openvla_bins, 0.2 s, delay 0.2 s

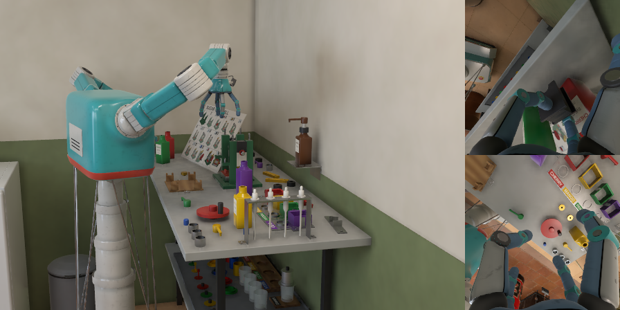R -45 -149 2150, -1 98 20, 22 19 -96, 46, tips 0 -28 123, 66 0 123, 0 31 124, -66 0 123. L -424 -31 3018, 33 91 24, -15 -20 97, 126, tips 0 98 106, -9 0 108, 0 -96 108, -46 0 126. Base. Camera 646, 0 -98 -21

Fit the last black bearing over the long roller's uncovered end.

128 128 128 128 128 128 93 128 128 128 128 128 128 128 128 128 128 128 128 134 103 116 130 147 136 255 128 128 128 128 128 128 128 128 128 128 128 128 128 128 128
